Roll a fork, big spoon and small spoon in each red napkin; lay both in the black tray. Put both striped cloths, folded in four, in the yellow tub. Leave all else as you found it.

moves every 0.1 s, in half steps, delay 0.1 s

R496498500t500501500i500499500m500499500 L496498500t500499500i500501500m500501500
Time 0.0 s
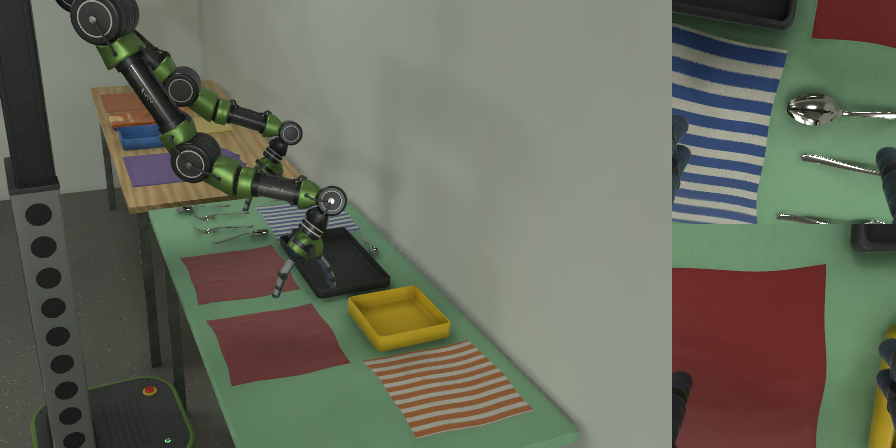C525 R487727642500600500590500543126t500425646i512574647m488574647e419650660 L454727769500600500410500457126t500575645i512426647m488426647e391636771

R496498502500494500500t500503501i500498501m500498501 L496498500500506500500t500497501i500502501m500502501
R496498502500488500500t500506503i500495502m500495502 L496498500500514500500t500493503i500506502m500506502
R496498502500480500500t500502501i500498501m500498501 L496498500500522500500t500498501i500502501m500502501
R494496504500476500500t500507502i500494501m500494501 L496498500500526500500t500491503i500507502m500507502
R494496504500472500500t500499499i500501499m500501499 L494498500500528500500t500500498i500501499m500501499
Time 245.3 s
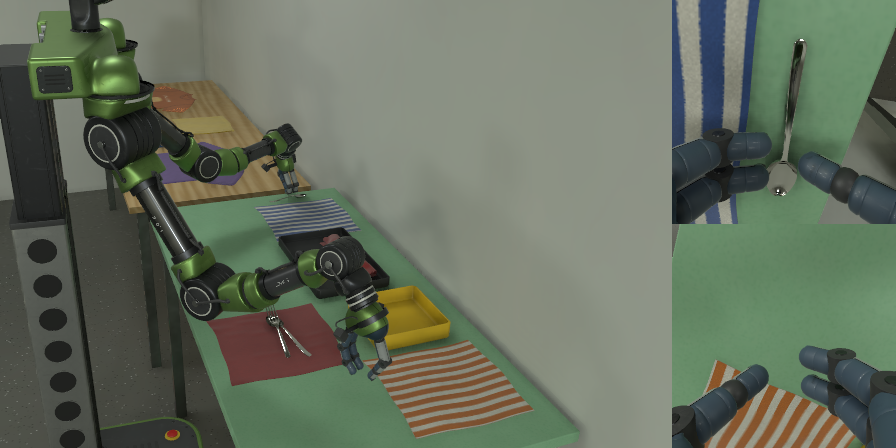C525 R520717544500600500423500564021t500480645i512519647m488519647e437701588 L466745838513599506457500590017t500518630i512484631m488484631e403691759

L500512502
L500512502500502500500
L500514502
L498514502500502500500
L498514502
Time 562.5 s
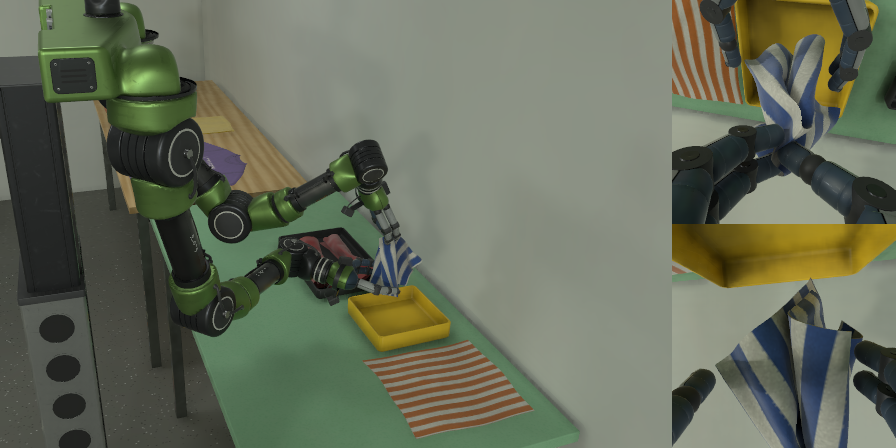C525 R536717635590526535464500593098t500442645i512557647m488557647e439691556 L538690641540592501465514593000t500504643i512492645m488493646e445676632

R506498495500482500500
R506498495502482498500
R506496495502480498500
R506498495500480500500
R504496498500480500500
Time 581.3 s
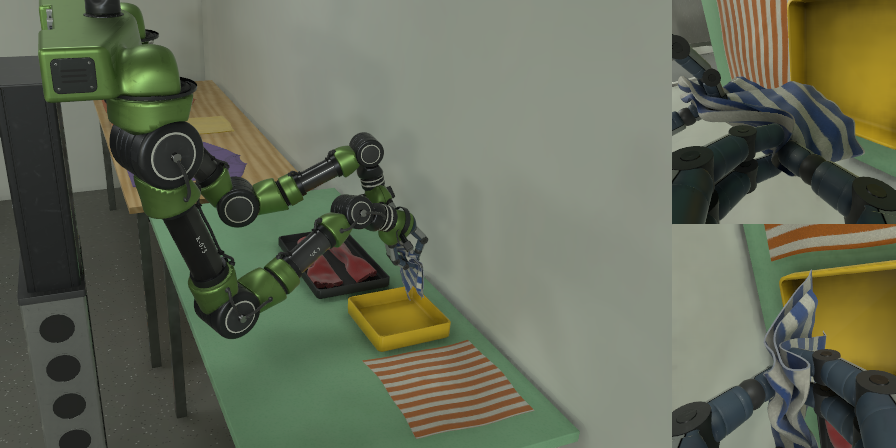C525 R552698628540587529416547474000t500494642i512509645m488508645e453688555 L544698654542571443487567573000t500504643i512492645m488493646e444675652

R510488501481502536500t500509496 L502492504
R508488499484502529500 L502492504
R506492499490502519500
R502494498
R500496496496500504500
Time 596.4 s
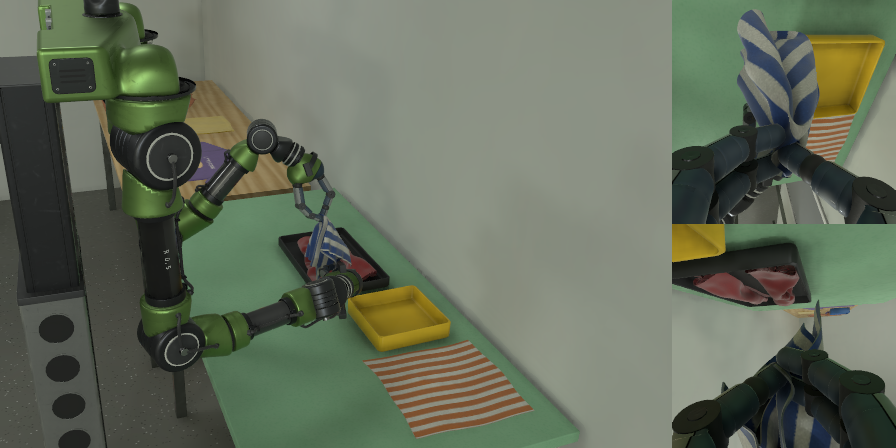C525 R505716641483528594402505480000t500494646i512504648m488504647e428694534 L496680648535591476590474534000t500504643i512492645m488493646e400693640

R504470451483502489500 L484508497
R503464444479502488500 L482510496
R501454442477502486500 L480512496
R499448440473504484500 L480514496
R494438448470504482500 L480516496
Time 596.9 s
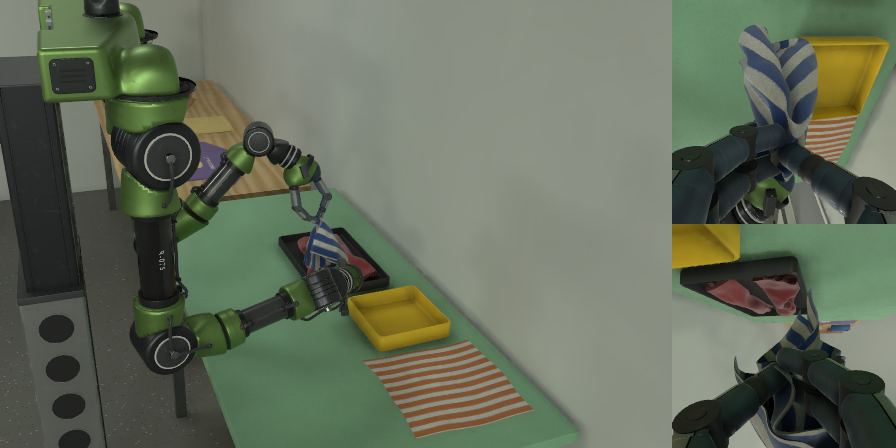C525 R506711632485539591402509480000t500494646i512504648m488504647e424694532 L494682647535591476590474534000t500504643i512492645m488493646e396694639

R486432455466504479500 L478518496
R481422464466506477500 L478518496
R475416470464506477500 L478520496500500502500
R474414474466508477500 L480518496
R474416478468508477500 L482520496498500504500
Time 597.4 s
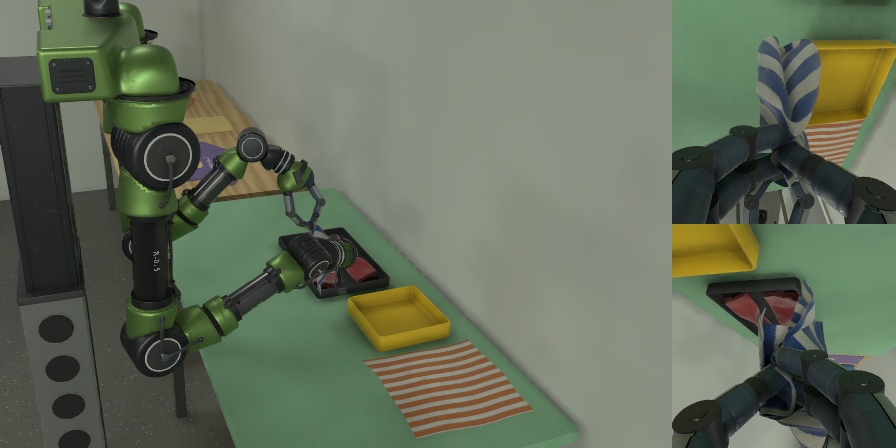C525 R504698623495559580404518481000t500494646i512503648m488504647e421694529 L490686647535591476590474534000t500504643i512492645m488493646e390694637

R477420484470508479500 L484518495498500504500
R479424488472508480500 L486516497499500506500
R479430490476508482500 L488514497499500506500
R481440490481508484500 L490512497
R485458493487506489500 L492508497
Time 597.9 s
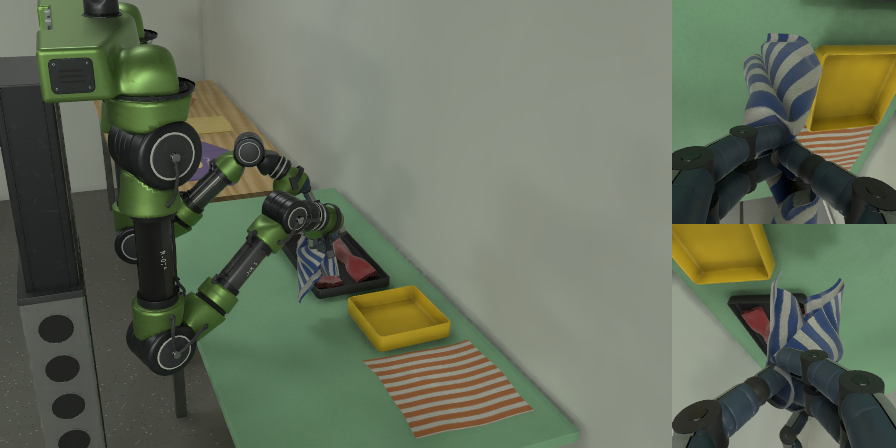C525 R500683620509574566406528481000t500495646i512503648m488504647e425694531 L487689646532592476591478534000t500504643i512492645m488493646e386694637

hold
hold
hold
R498498498
L498500500
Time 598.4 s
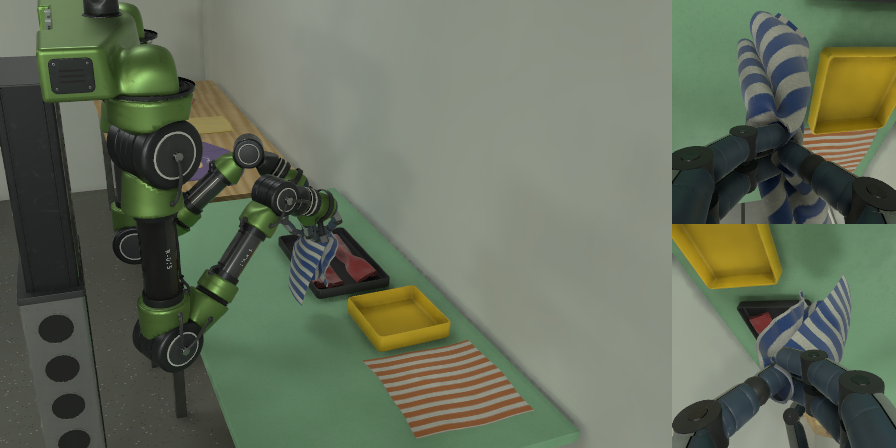C525 R498678619514577562407531482000t500495646i512503648m488504647e427694533 L486690646531592475591479534000t500504643i512492645m488493646e385694636

hold
hold
hold
hold
hold
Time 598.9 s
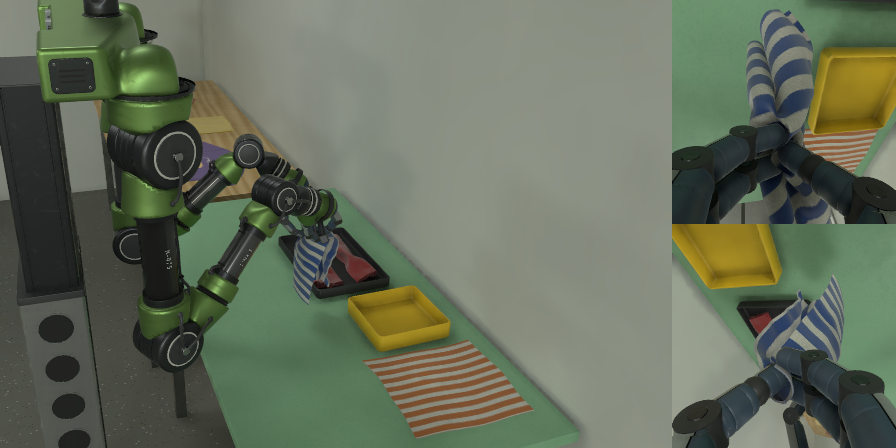C525 R498678619514577562407531482000t500495646i512503648m488504647e427694533 L486691646531592475591479534000t500504643i512492645m488493646e385694636

hold
L498498498
R498492500e502494502 L498492498e502494500
R498478500e502480502 L498478498e502480500
R498460498e502462502 L498460498e504464502
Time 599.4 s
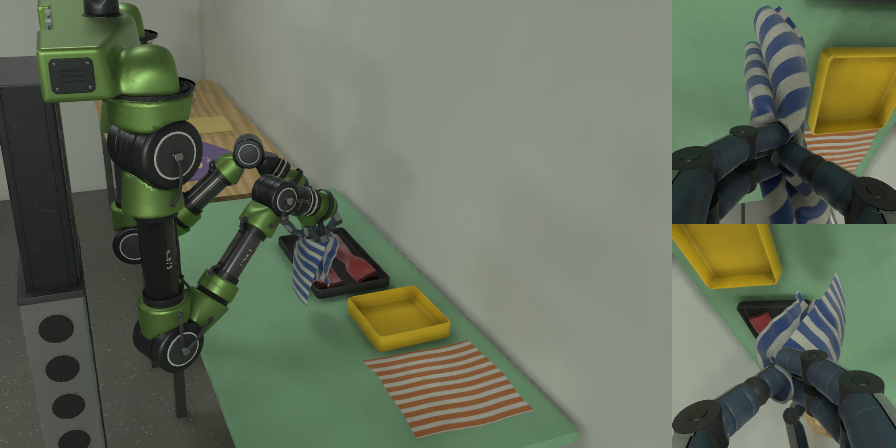C525 R498678619514577562407531482000t500495646i512503648m488504647e427694533 L486690646531592475591479534000t500504643i512492645m488493646e385694636

R498444498e504450504 L498444498e506452501
R498432498e507446507 L498432498e510446503
R498434498e507444507 L498434500e510444503
R498438498e504444504 L498438500e506444501
R498444498e500444500 L498444500e502444500
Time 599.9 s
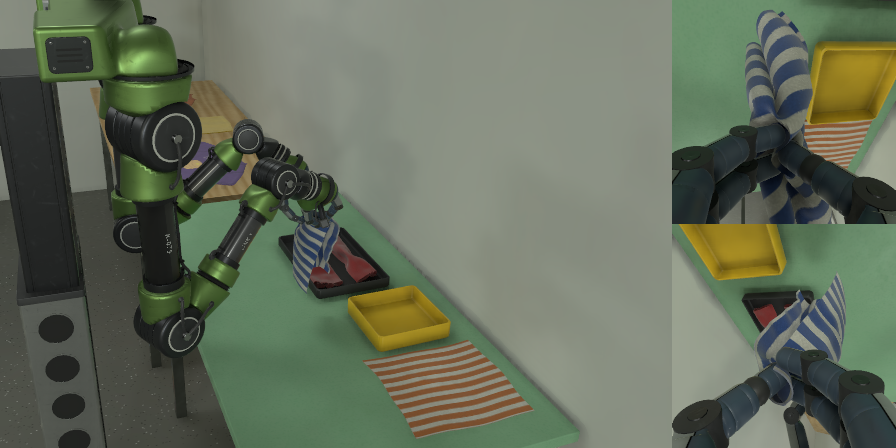C525 R498668619514577562407531482000t500495646i512503648m488504647e428685534 L486680646531592475591479534000t500504643i512492645m488493646e386685637

R498444498e500444500 L498446498e500444500
R498444498e500444500 L498444498e502444500
R498444498e500444500 L498444498e502444500
R498444500e500444500 L498444498e502444500
R498446500e500444498 L498446498e500444500
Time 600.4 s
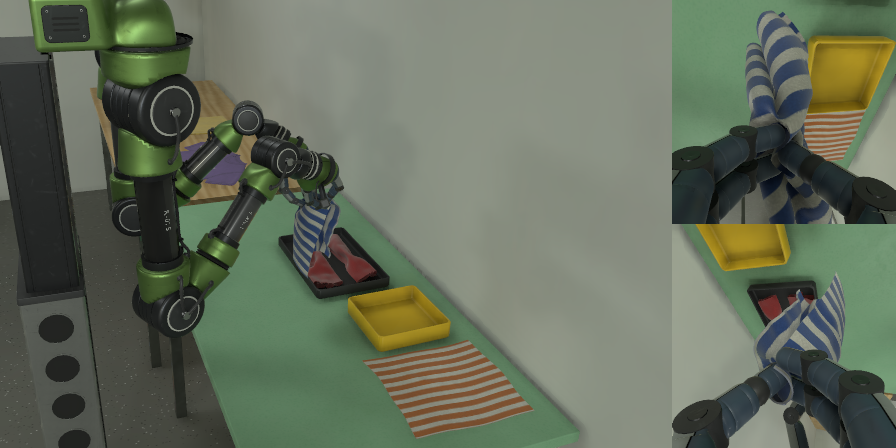C525 R498657619514577562407531482000t500495646i512503648m488504647e428674534 L486669646531592475591479534000t500504643i512492645m488493646e387674637

R498454500e495444494 L498454500e494444499
R498468498e493454493 L498468500e492454497
hold
hold
hold
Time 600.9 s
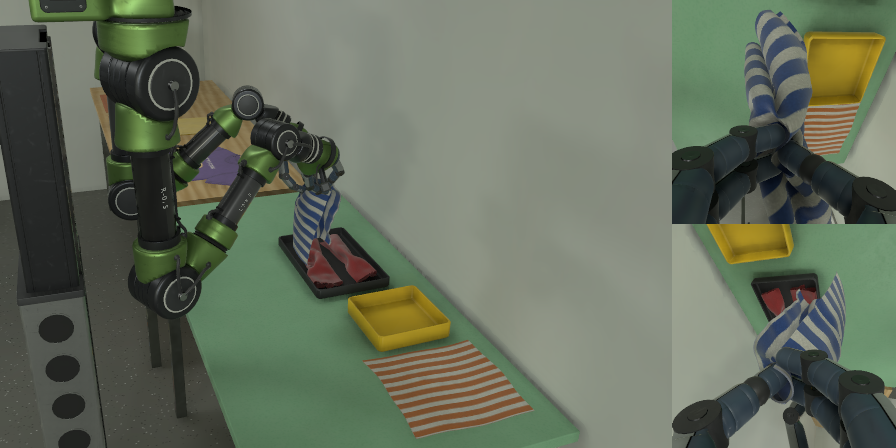C525 R498649619514578562407531482000t500495646i512503648m488504647e427665533 L486661646531592475592479534000t500504643i512492645m488493646e385665636

hold
hold
Li500508497
Lt500497498i500502499m500503498
Lt500511501i500492501m500491500
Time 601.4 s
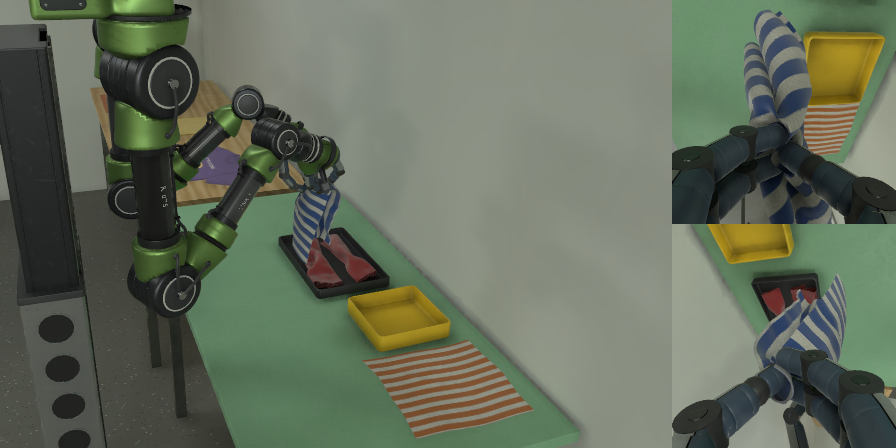C525 R499649619514578562407531482000t500495646i512503648m488504647e427664533 L486661646531592475591479534000t500504643i512492645m488493646e385664636

Lt500520503i500484502m500484501
Lt500520503i500484502m500483502
Li500490501m500489501
Lt500505500i500496500
hold
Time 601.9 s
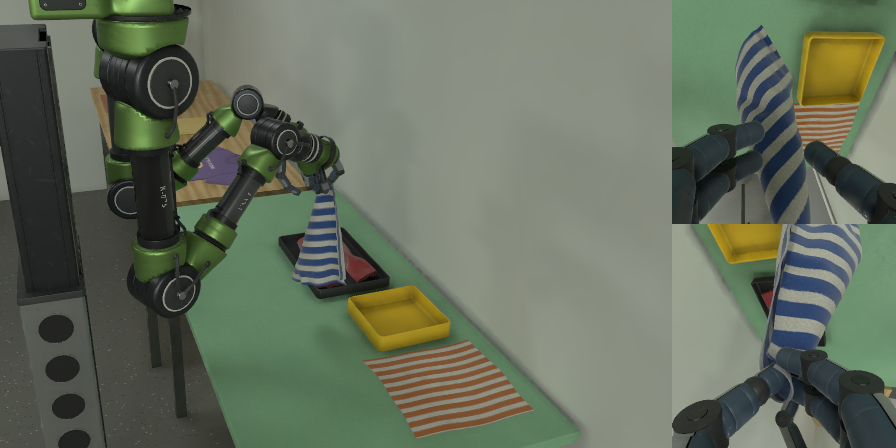C525 R498649619514578562407531482000t500495646i512503648m488504647e427664533 L486661646531592475591479534032t500525646i512476647m488476647e385664636

hold
hold
hold
hold
hold
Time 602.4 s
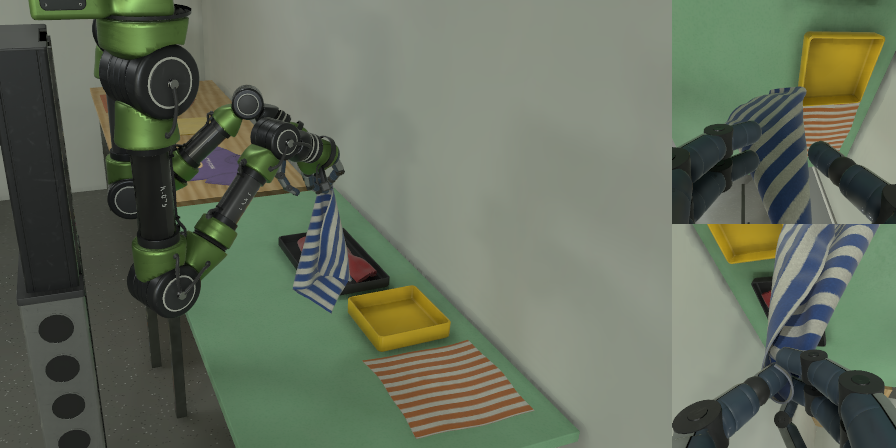C525 R498649619514577562407531482000t500495646i512503648m488504647e427664533 L486661646531592475591479534033t500526645i512476647m488475647e385664636

hold
hold
hold
hold
hold
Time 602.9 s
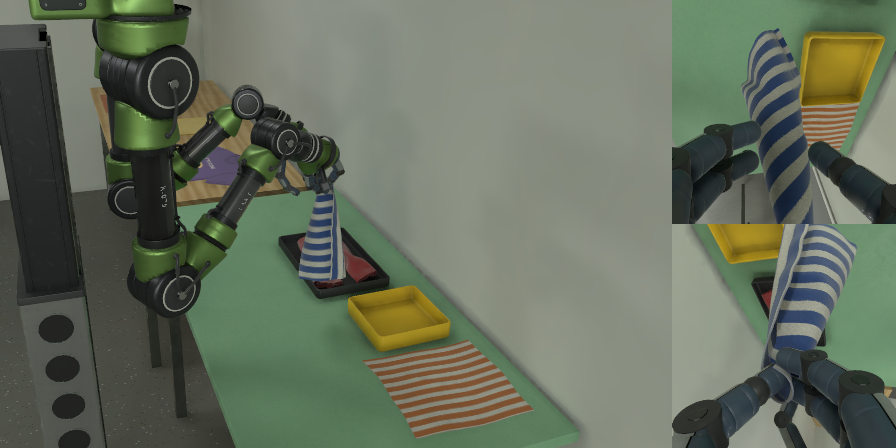C525 R498649619514577562407531482000t500495646i512503648m488504647e427664533 L486661646531592475591479534033t500526645i512476647m488475647e385664636

hold
hold
hold
hold
hold
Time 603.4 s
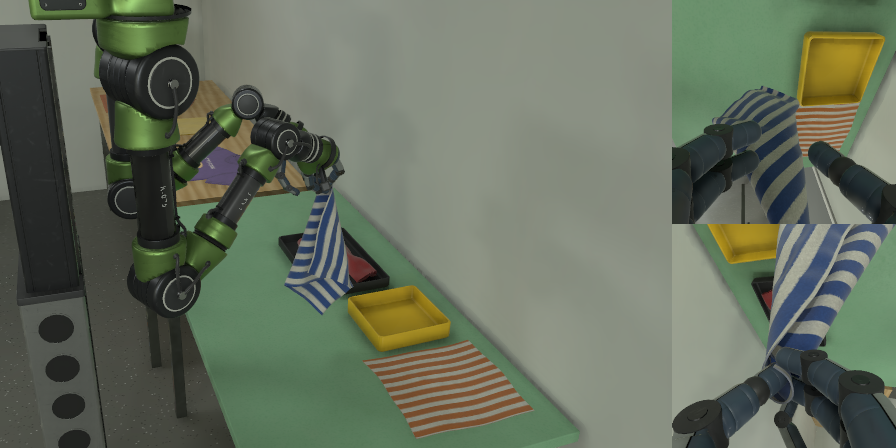C525 R498649619514577562407531482000t500495646i512503648m488504647e427664533 L486661646531592475591479534033t500526645i512476647m488475647e385664636

hold
hold
hold
hold
hold
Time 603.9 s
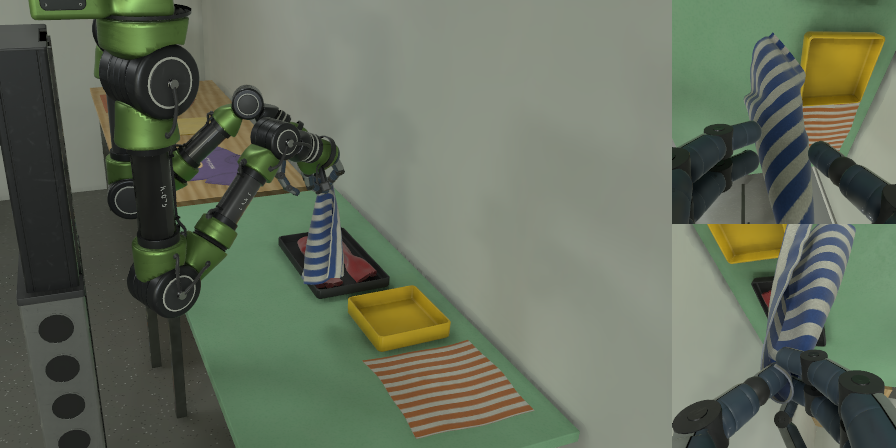C525 R498649619514577562407531482000t500495646i512503648m488504647e427664533 L486661646531592475591479534033t500526645i512476647m488475647e385664636

hold
hold
hold
hold
hold
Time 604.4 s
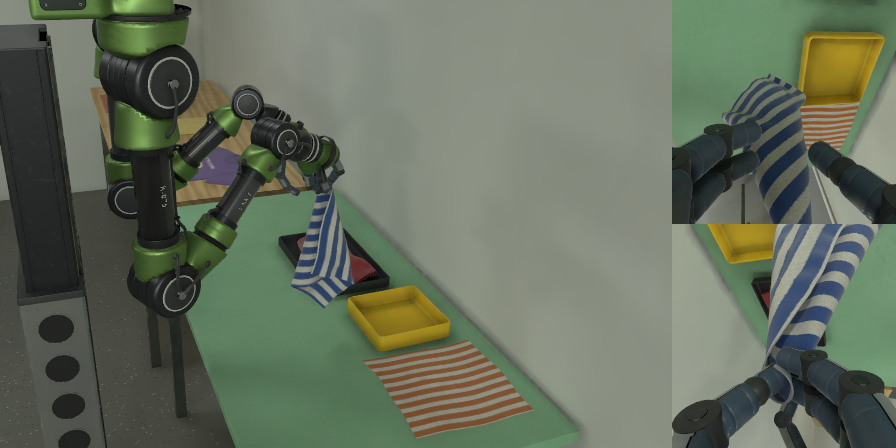C525 R498649619514577562407531482000t500495646i512503648m488504647e427664533 L486661646531592475591479534033t500526645i512476647m488475647e385664636

hold
hold
hold
hold
hold
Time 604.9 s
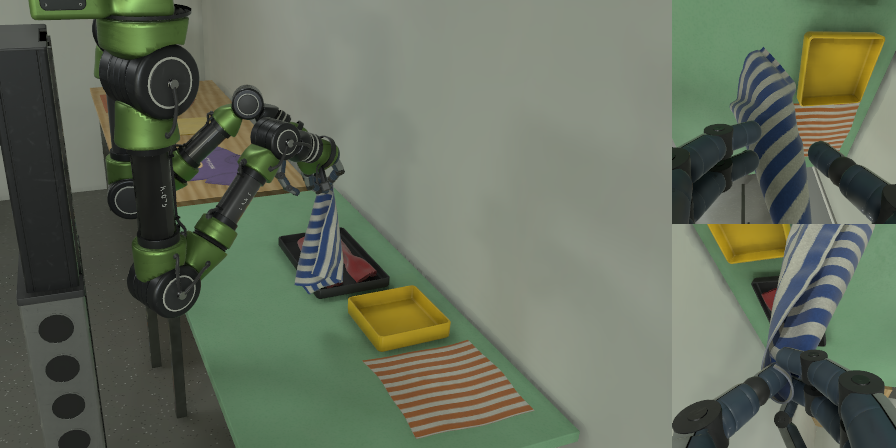C525 R498649619514577562407531482000t500495646i512503648m488504647e427664533 L486661646531592475591479534033t500526645i512476647m488475647e385664636

hold
hold
hold
hold
hold
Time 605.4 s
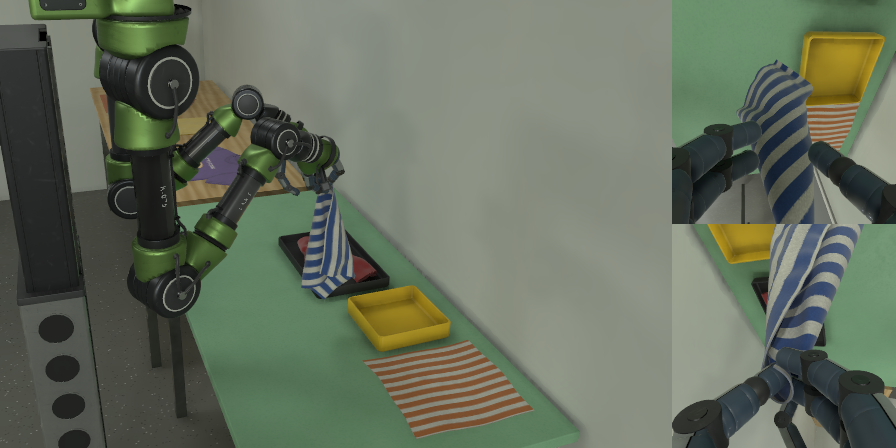C525 R498649619514577562407531482000t500495646i512503648m488504647e427664533 L486661646531592475591479534033t500526645i512476647m488475647e385664636

hold
hold
hold
hold
hold
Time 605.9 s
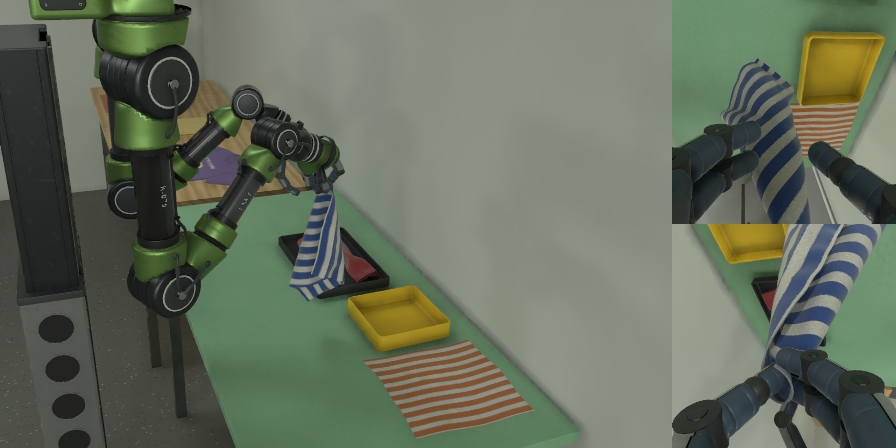C525 R498649619514577562407531482000t500495646i512503648m488504647e427664533 L486661646531592475591479534033t500526645i512476647m488475647e385664636

hold
hold
hold
hold
hold
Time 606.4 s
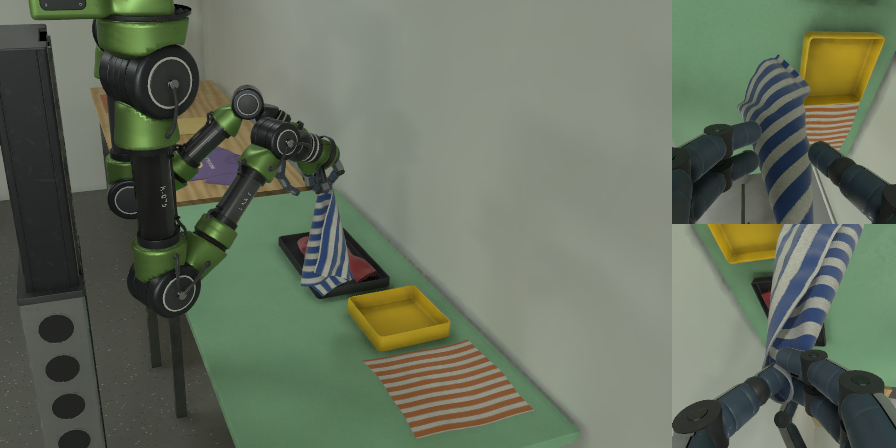C525 R498649619514577562407531482000t500495646i512503648m488504647e427664533 L486661646531592475591479534033t500526645i512476647m488475647e385664636

hold
hold
hold
hold
hold
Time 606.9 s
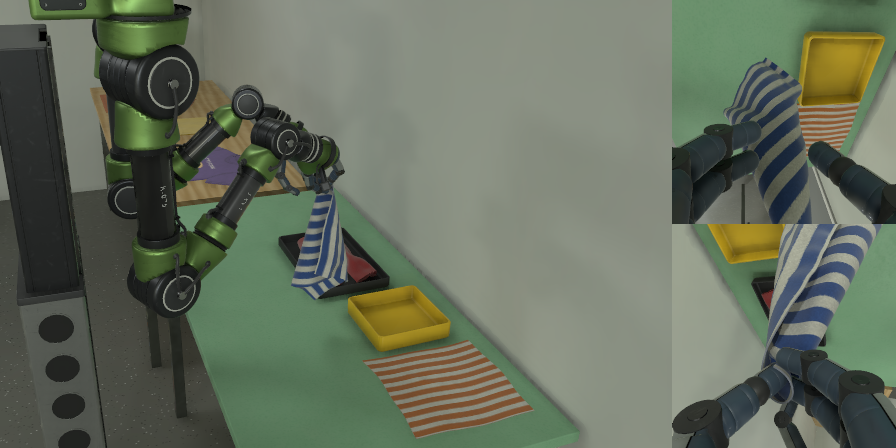C525 R498649619514577562407531482000t500495646i512503648m488504647e427664533 L486661646531592475591479534033t500526645i512476647m488475647e385664636

hold
hold
hold
hold
hold
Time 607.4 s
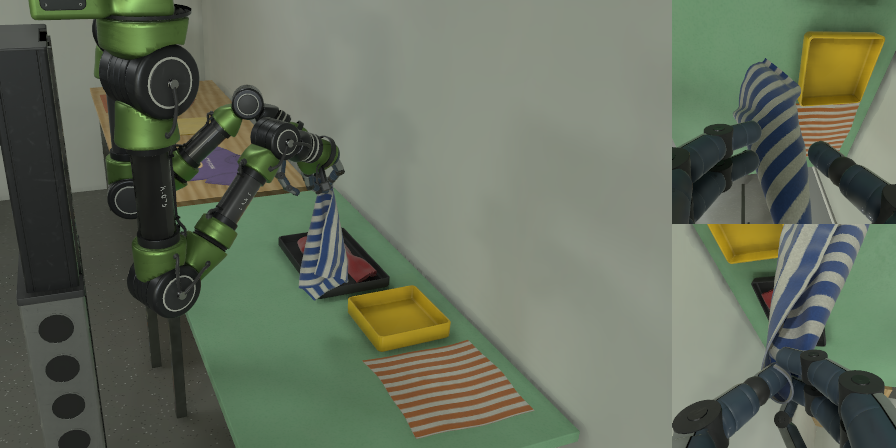C525 R498649619514577562407531482000t500495646i512503648m488504647e427664533 L486661646531592475591479534033t500526645i512476647m488475647e385664636

hold
hold
hold
hold
hold
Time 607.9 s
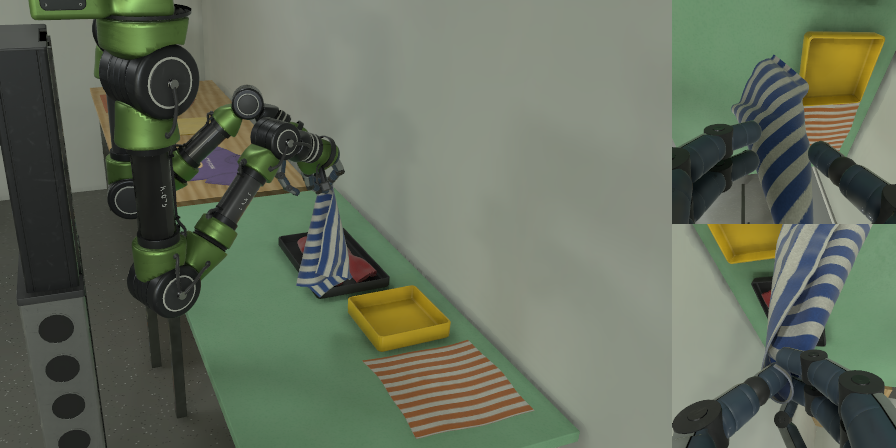C525 R498649619514577562407531482000t500495646i512503648m488504647e427664533 L486661646531592475591479534033t500526645i512476647m488475647e385664636

hold
hold
hold
hold
B500499502
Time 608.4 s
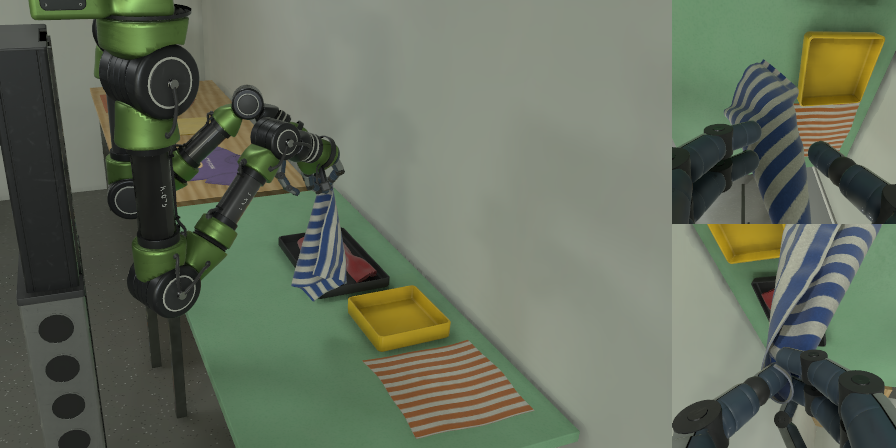C525 R498649619514577562407531482000t500495646i512503648m488504647e427664533 L486661646531592475591479534033t500526645i512476647m488475647e385664636

B497495512
B494489528
L496498494500500500500 B490482546
B488476559
B487472568
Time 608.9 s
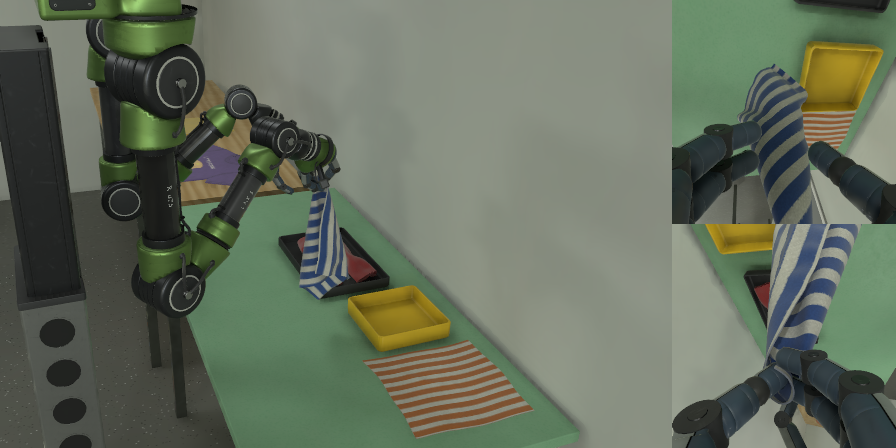C525 R495649623509578562408531475000t500495646i512503648m488504647e429664531 L481661649532592477589479541033t500526645i512476647m488475647e380664631

B487471570
B487473566
B488477556
L501500504 B491483543
B495490526
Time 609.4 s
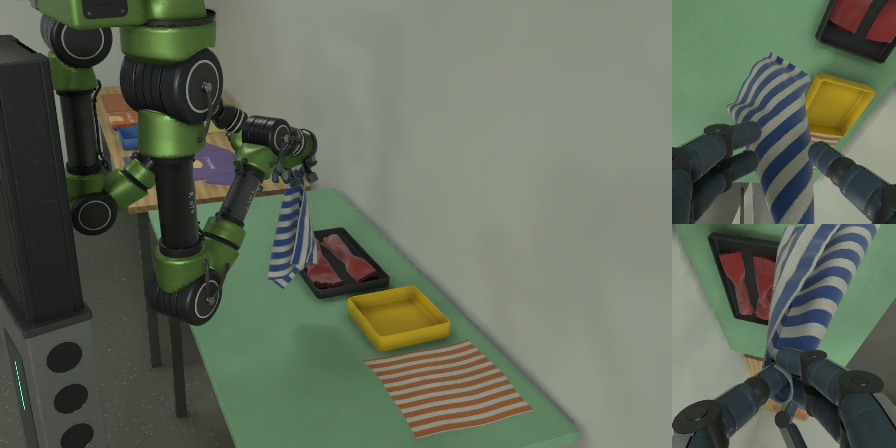C525 R481648629495577563416531455000t500495646i512503647m488504647e439664527 L461661651537592486577479560033t500526645i512476647m488475647e368664613

B498496513
B495496515
B490491531
B484485548
B480481560
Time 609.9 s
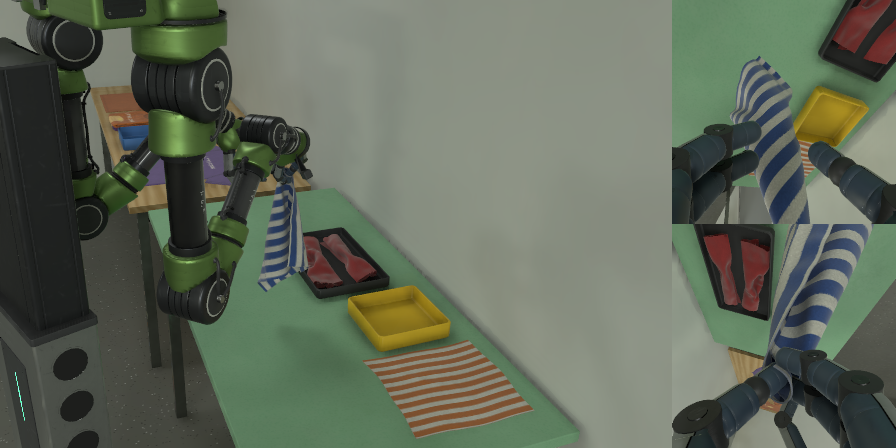C525 R475649634489578562421531448000t500495646i512503647m488504647e442664526 L454662654538592488571479567033t500526645i512476647m488475647e364664605

B477479567
B477478569
B479480564
B483483554
B488488539
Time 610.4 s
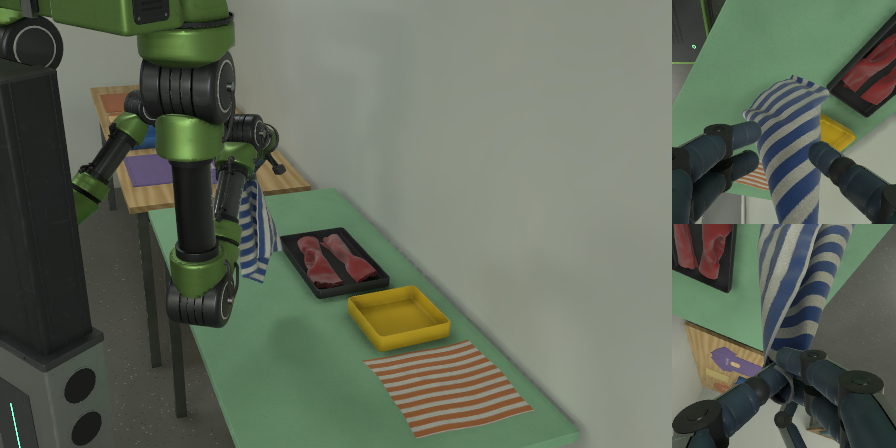C525 R454648633475577558435531431000t500495646i512503647m488504647e446664523 L428661648539592498554479581033t500526645i512476647m488475647e352664583

B494494522
hold
hold
hold
hold
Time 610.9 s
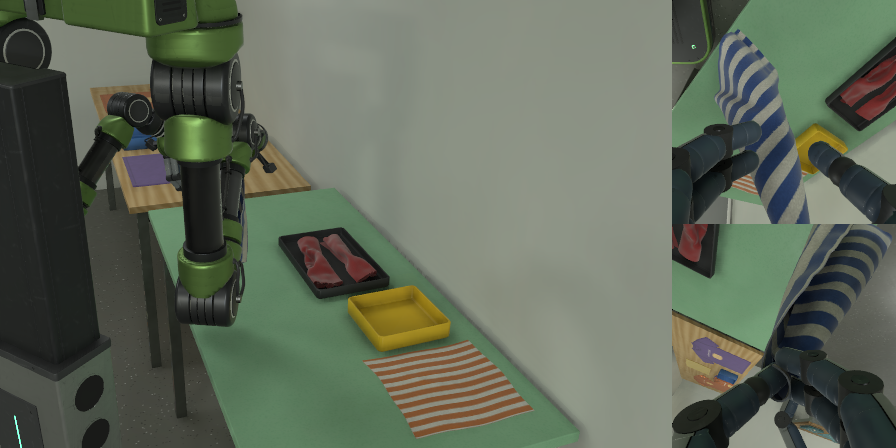C525 R448649635471577556440531426000t500495646i512503647m488504647e448664523 L421661647539592501548479585033t500526645i512476647m488475647e350664576

hold
hold
hold
hold
hold
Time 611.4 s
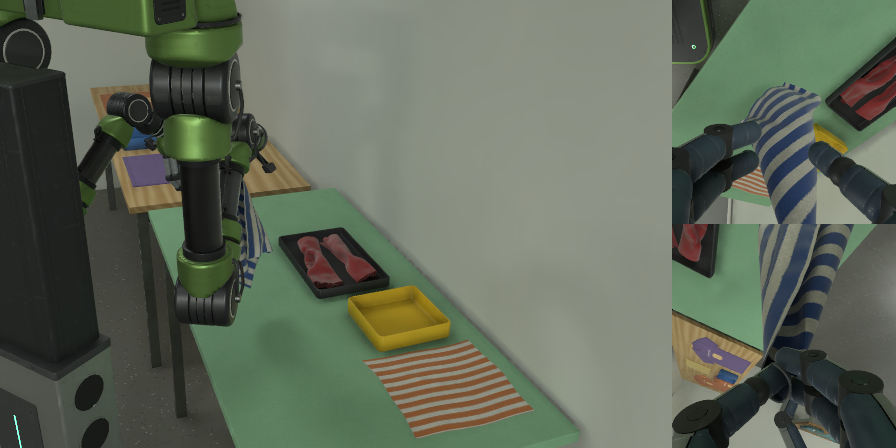C525 R448648635471577556440531426000t500495646i512503647m488504647e448664523 L421661647539592501548479585033t500526645i512476647m488475647e350664576

hold
hold
R503498500500506503500 L487504501496496495500t500502500i500498500m500498500
R508498503503512507500 L477510506494490491500t500504500i500496500m500496500
R513498506503518510500 L467518509489486488500
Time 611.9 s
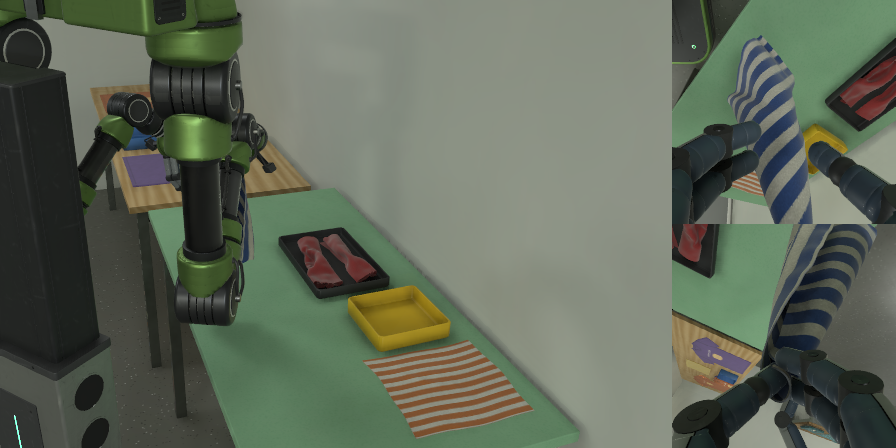C525 R448649635471577556440531427000t500495646i512503647m488504647e448664523 L421661648540592500548479585034t500526645i512475647m488475647e350664575

R515498510502522511500 L463522511489484485500t500503500i500496500m500496500
R515500510502524511500 L462524510487484484500t500503500i500497500
R514500512504524512500 L462526510488482482500t500504500i500496500m500496500
R514500512504526512500 L461528507488480482500
R516498511505528513500 L463530504489478480500t500503500i500496500m500496500
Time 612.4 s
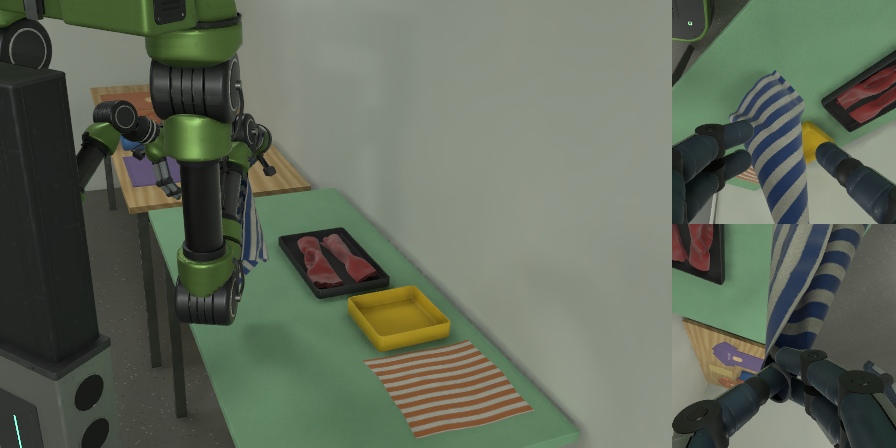C525 R451649637474574561428527436000t500495646i512503647m488504647e448664523 L415665650549587498537482591045t500532645i512470647m488470647e347664569

R515498513505532513500 L466534500489476478500
R514498512505534513500 L468538497489474478500t500503500i500497500m500497500
R510500514506536512500 L473542493490472476500
R510500514508538513500 L476548488490470476500t500503500i500497500m500498500
R509500516508540513500 L482552480491468474500i500498500
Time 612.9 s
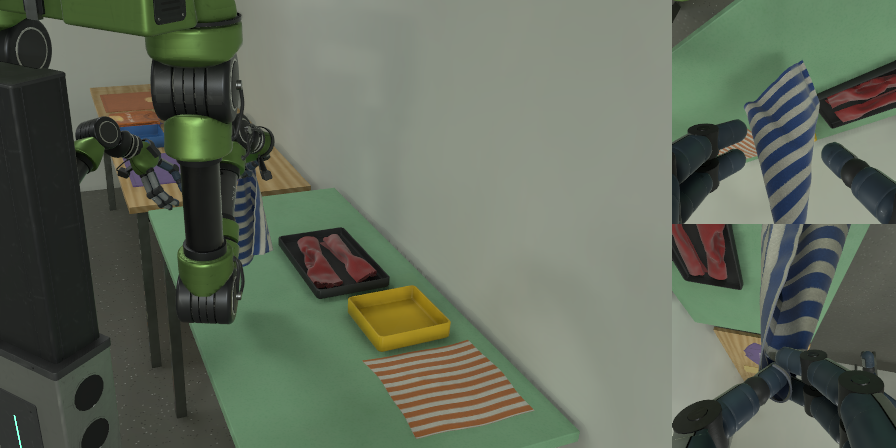C525 R454648640481570569414522454000t500495646i512503648m488503647e448664524 L408672651561579500519486597053t500536645i512466647m488465647e345662557

R506500516508542513500 L486558475492464473500i500498500m500498500
R505500518508544513500 L491562467493462471500t500501500
R503500519509544511500 L494566464495460472500t500501500i500498500m500498500
R503500519509546511500 L497568459497460473500i500499500
R503500519510544510500 L497566459498460474500
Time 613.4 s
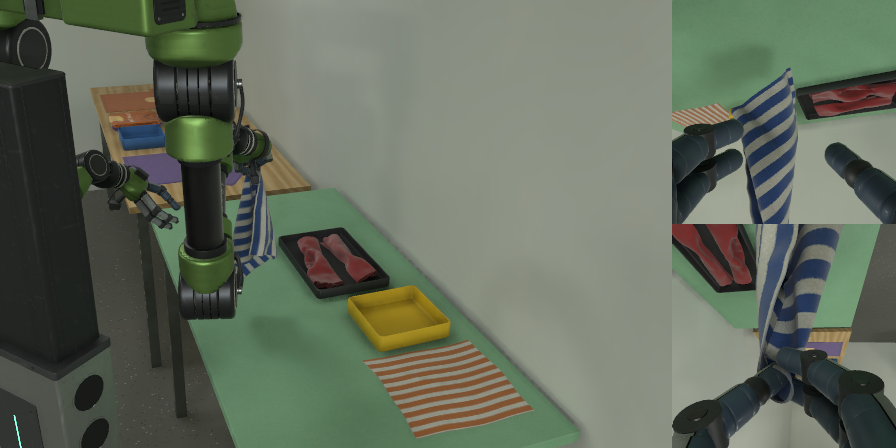C525 R456649644496565576403515481000t500495646i512503648m488503647e448664528 L406683647574567512493490599057t500538645i512463647m488463647e340655541

R500500517509538509500 L501556464499466477500
R500500514508532506500 L503542471501472481500
R498500513507526505500 L506534475501478484500
R499500512507524505500 L507528476502480487500
R499502512505522503500 L510528478501482488500
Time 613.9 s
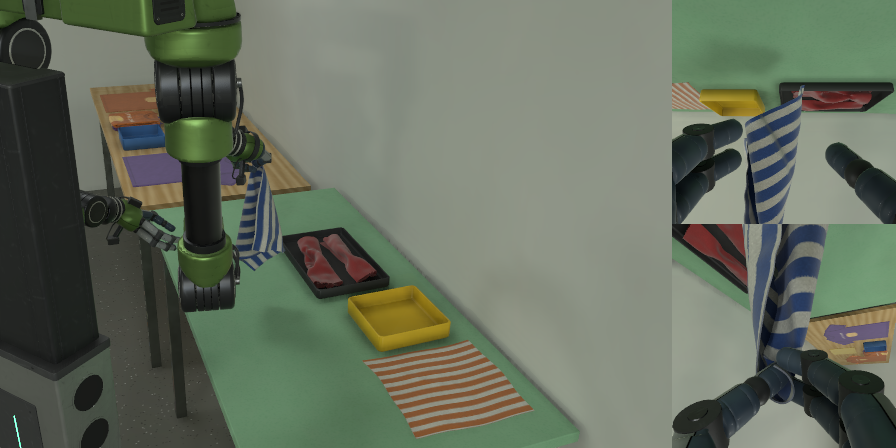C525 R457649648512560579401510507000t500495646i512503648m488503647e446664534 L406694641578556528469494595058t500538645i512463647m488463647e328649533

R499500512505522503500 L512524479504482488500
R499500512505522503500 L514524483504480488500
R496500512507526505500 L517524483505476486500
R497502515507530505500 L525526481506472485500
R496502517508532503500 L532528479508470481500
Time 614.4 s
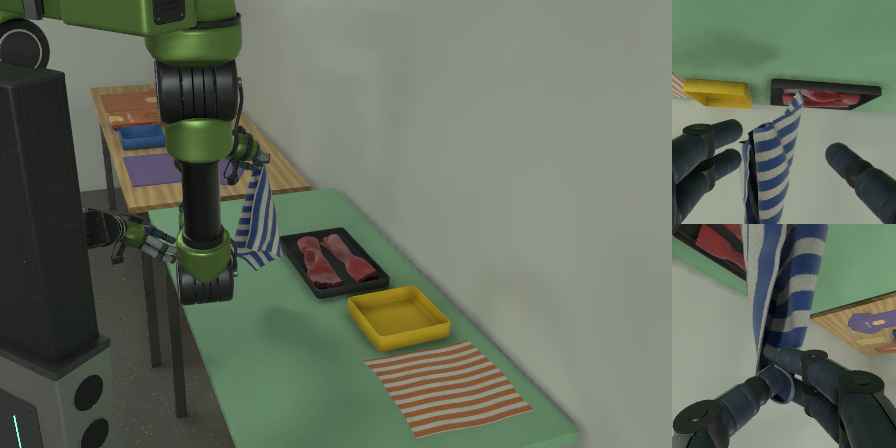C525 R457649651523558578403507523000t500495646i512503648m488503647e445663540 L408700637578550539457497590058t500538645i512463647m488463647e314648541

R495502518508534503500 L539528479510468482500
R495502518508532503500 L542528478510470482500
R496502517507532505500 L543526477508470486500
R497502515505528503500 L543524477508472489500
R496500512505528503500 L543524477507474490500
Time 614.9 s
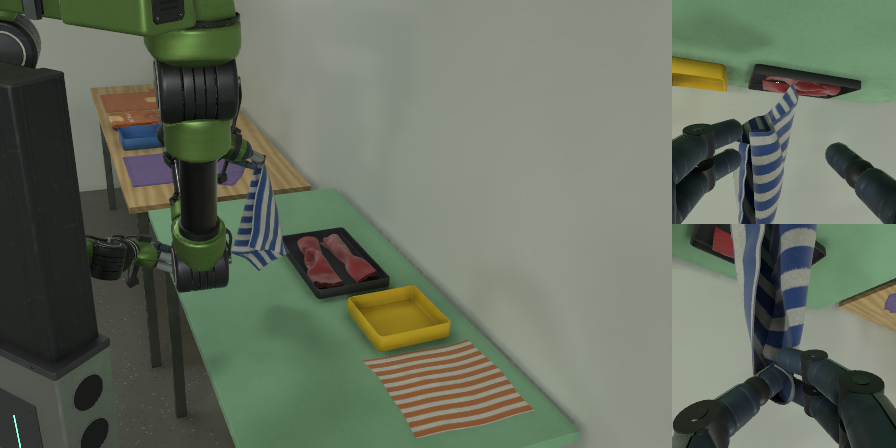C525 R456650655540554574411503546000t500495646i512503648m488503647e440661550 L416706633572538558438499578058t500538645i512463647m488463647e310654571

R495500511505526503500 L542522478506476492500
R492500511505524503500 L541522480506478492500
R493500510503520502500 L534516482505482493500
L524510487503488495500
hold
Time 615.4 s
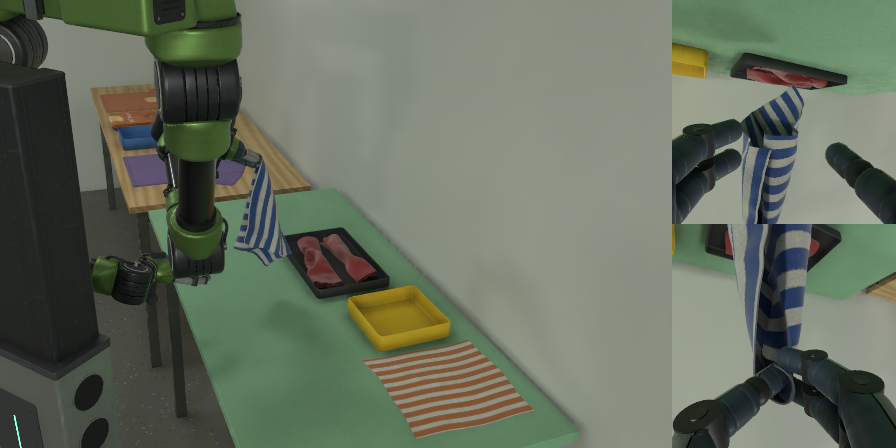C525 R455650657550553569419500559000t500495646i512504648m488503647e438658556 L423710630565531569427500569058t500538645i512463647m488463647e320659579

hold
hold
hold
hold
hold
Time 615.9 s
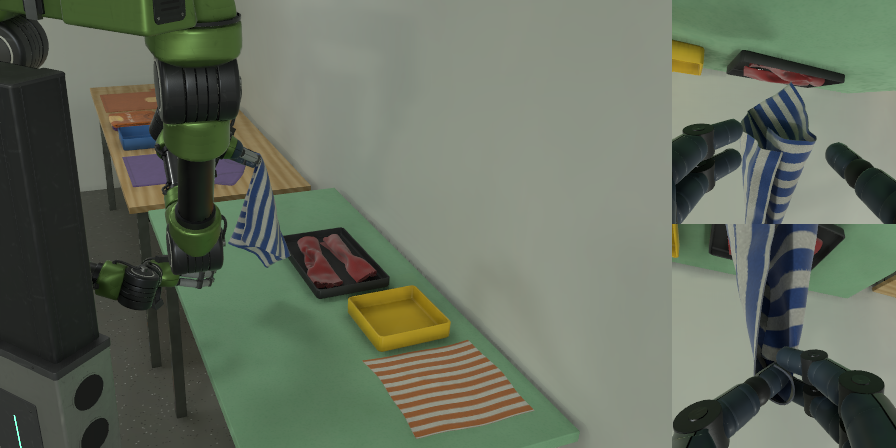C525 R455650658552553567421500561000t500495646i512504648m488503647e437658557 L424711629564530571425500567058t500538645i512463647m488463647e323660580

R502500497
hold
hold
hold
hold
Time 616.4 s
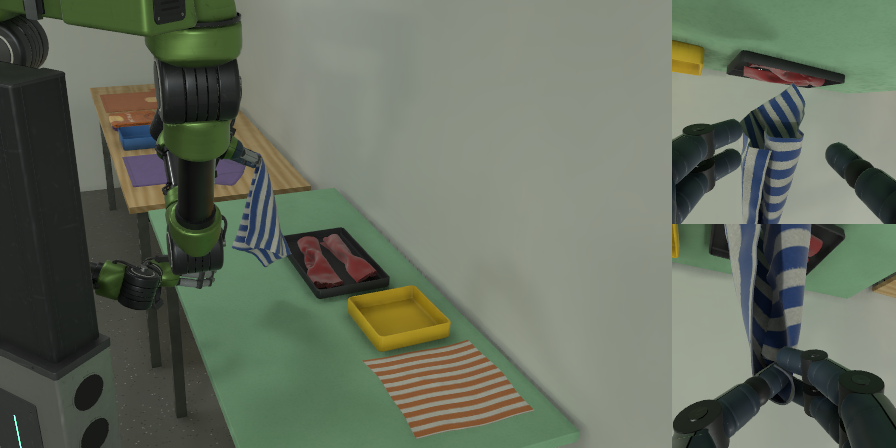C525 R455650658551553567421500561000t500495646i512504648m488503647e437658557 L425711629564530571426500567058t500538645i512463647m488463647e323660580

hold
hold
hold
hold
hold
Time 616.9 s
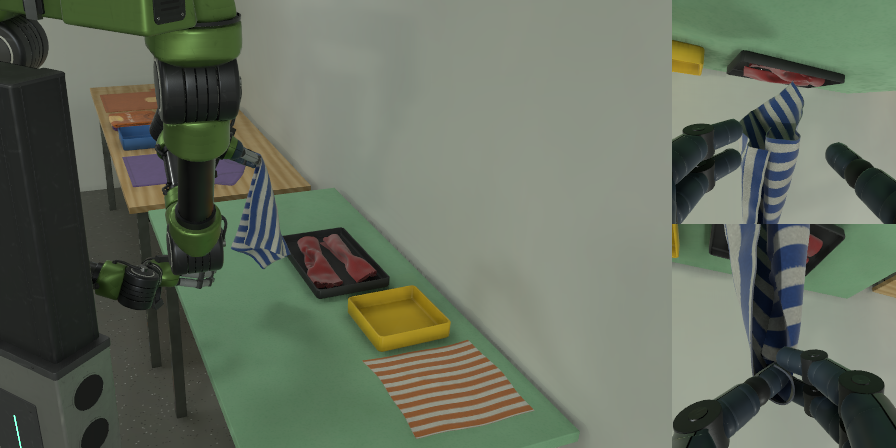C525 R455650658551553567421500561000t500495646i512504648m488503647e437658557 L424711629564530571426500567058t500538645i512463647m488463647e323660580

hold
hold
hold
hold
hold
